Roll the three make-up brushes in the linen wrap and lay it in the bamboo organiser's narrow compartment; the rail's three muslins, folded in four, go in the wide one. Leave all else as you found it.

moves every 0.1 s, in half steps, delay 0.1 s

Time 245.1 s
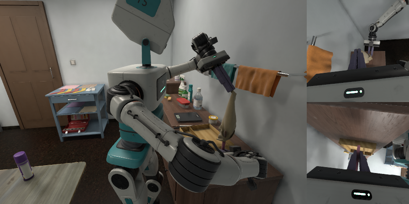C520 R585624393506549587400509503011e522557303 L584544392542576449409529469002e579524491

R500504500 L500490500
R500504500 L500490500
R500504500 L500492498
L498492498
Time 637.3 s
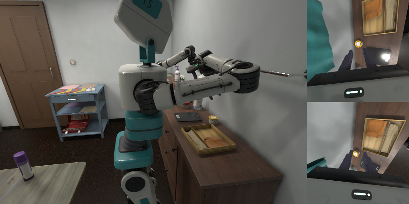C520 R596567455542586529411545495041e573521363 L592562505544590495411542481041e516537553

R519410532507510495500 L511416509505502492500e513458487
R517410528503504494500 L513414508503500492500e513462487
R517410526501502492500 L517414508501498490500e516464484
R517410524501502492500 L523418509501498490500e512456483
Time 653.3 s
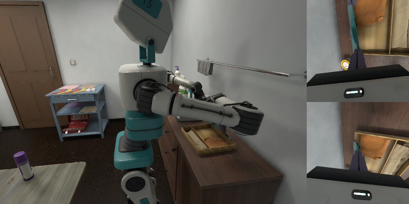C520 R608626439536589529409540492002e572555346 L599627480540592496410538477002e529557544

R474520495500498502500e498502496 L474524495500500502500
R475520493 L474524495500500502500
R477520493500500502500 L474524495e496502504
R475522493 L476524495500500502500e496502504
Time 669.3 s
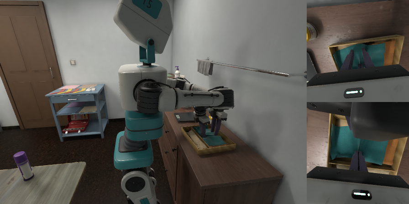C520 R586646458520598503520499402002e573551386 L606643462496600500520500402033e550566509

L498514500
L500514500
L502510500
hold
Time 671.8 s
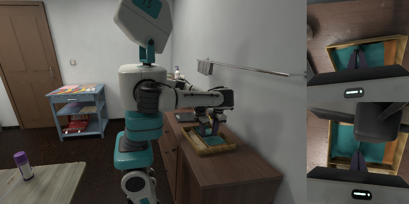C520 R586646458521598503520499402002e573552386 L605646462497600500520500402008e550567509

hold
hold
L500506502
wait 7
R500502498 L500502502500498502500
R500500498502498500500 L500500502
L500498500
R500500500
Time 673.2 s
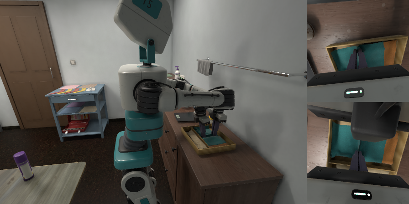C520 R586646458520598505521500402002e573551385 L605645462496600499521500402005e550567509

hold
L500500500
R500498500
L500498500
R500496500 L500496500
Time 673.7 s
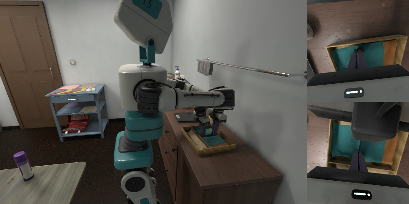C520 R586645458520598504521500402002e573551385 L605645462496600499521500402005e550567509

R500494500 L500494500
R500488500 L500488500
R500480500 L500482500
R500476500 L500478500
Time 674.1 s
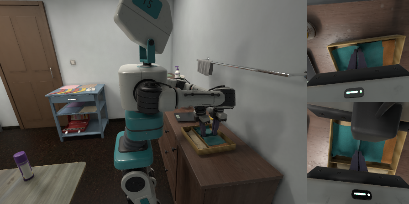C520 R586642458521598505521500402002e573549385 L605642462496600499521500402005e550565510

R500474500 L500474500
R500474500 L500474500
R500478500 L500478500
R500488500 L500488500
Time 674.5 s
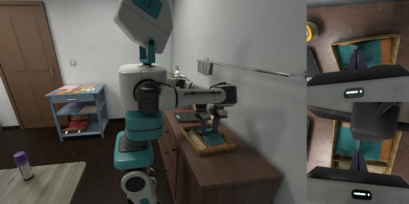C520 R586637458521598505521500402002e574546384 L605637462496600499521500402005e550563511

hold
R500500500
hold
hold
R498488500 L500488498500500498500
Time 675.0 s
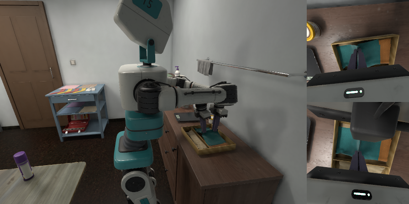C520 R586636458520598504521500402002e574546384 L605637462496600499521500402005e551563511

R498474498 L498474498
R499462494 L498462496
R499458492500500498500 L499456492
R501456488 L501456488500500498500
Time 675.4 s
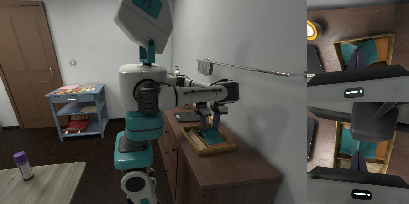C520 R586629457521598505521500402002e574541382 L605629461497600499521500402005e551559512

R502458486498500498500 L502458486
R502458482 L502460480498500498500
R503460476496500496500 L505460476496500496500
R507464471496500496500 L507462473496500496500
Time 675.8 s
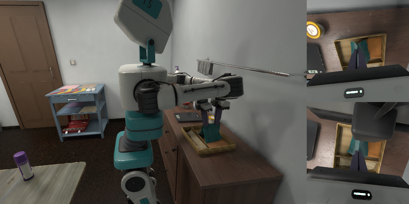C520 R586619453524597504521499402002e575535378 L606620457500600498521498402005e552555511

R508468469496500496500 L508468469498500496500
R508470467496500496500 L508470465498500496500
R508472463496500496500 L508474463496500496500
R509478459494500495500 L508478461494500495500
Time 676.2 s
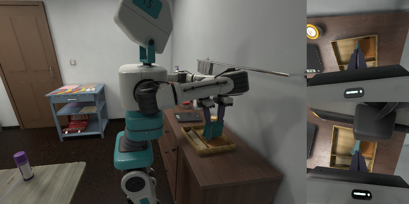C520 R588612445527596502521496402002e575530371 L607613449503600496521496402005e554552506

R509482459494500495500 L511480459494500495500
R509484457494500497500 L511482457494500495500
R511486455494500497500 L509486455494500495500
R509488455492500497500 L509490455494500495500
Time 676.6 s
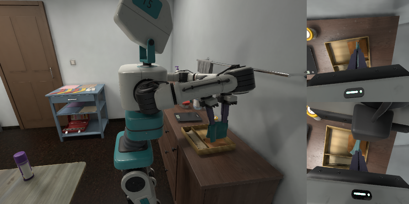C520 R590609435530595498521491403002e574527364 L609609440506600492520491403005e556551501

R509490455492500497500 L509490455492500495500
R511494453492500495500 L511494455492498495500
R512498451491500495500 L511498453492498495500
R509500453490500497500 L512500451491500495500
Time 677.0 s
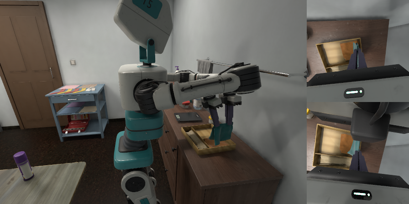C520 R592607425533594492521485403002e573525357 L612607429509599487521485403005e557550495

R509500453488500499500 L512500451488500497500
R510502451486500498500 L509502453486500496500
R509504453486502496500 L509504453486500496500
R509508455486502496500 L511510455486500496500
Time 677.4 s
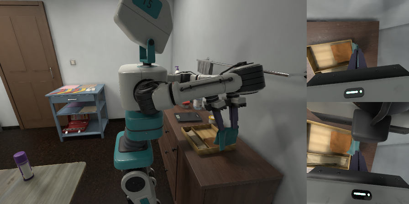C520 R594608414535592484520476405002e572524353 L614608419512597478520476405005e557552490

R508516461488500499500 L508516461488500497500
R505518472492500499500 L505518472492500497500
R504516484 L504514484496500500500
R503508494498500500500 L503508494
